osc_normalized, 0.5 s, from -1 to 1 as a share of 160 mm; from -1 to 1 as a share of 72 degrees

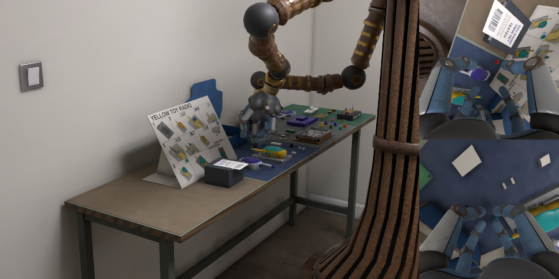R 523 68 40, 0 0 -100, -22 98 0, 30, tips 0 -24 179, 25 0 179, 0 25 179, -25 0 179. L 391 353 168, 33 12 -94, 22 96 20, 80, tips 0 50 179, 50 0 179, 0 -50 179, -50 0 179. Base. Camera -689 2228 783, 54 -79 -28, -83 -56 -1

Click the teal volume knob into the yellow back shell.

[0.000, 0.003, -0.063, 0.000, 0.000, 0.000, 0.70, 0.000, 0.000, 0.000, 0.000, 0.000, 0.000, 0.000, 0.000, 0.000, 0.000, 0.000, 0.000, 0.000, 0.000, 0.000, 0.000, 0.000, 0.000, 0.19, 0.000, 0.000, 0.000, 0.000, 0.000, 0.000, 0.000, 0.000, 0.000, 0.000, 0.000, 0.000, 0.000, 0.000, 0.000]
